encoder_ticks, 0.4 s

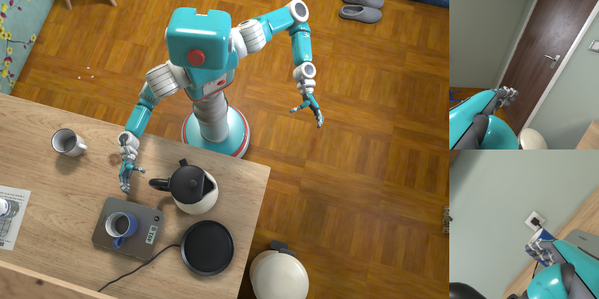R joints -20 6 55 110 132 -30 1, 243 -380 126, 89 32 32, 35 -94 -2, 63, tips 10 -10 80, 13 72 80, 2 73 81, -8 73 79, -19 71 66. L joints -35 63 20 127 -11 -3 154, 334 202 133, 49 -85 -17, -87 -50 0, 63, tips 10 20 75, 13 -82 75, 2 -81 76, -9 -82 73, -19 -79 59. Torso joints 275. Camera 539 -181 1187, -23 10 -97, 48 87 -3
1816,2114,2675,3297,3552,1711,2059,63,10,-10,80,13,72,80,2,73,81,-8,73,79,-19,71,66,1651,2764,2271,3498,1926,2018,3800,63,10,20,75,13,-82,75,2,-81,76,-9,-82,73,-19,-79,59,275

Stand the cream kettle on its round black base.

1798,2049,2617,3361,3659,1735,1950,63,10,-4,82,14,71,81,2,70,82,-8,73,79,-19,71,66,1652,2764,2269,3498,1926,2017,3800,63,9,20,74,13,-81,75,2,-82,76,-8,-82,73,-19,-79,59,276
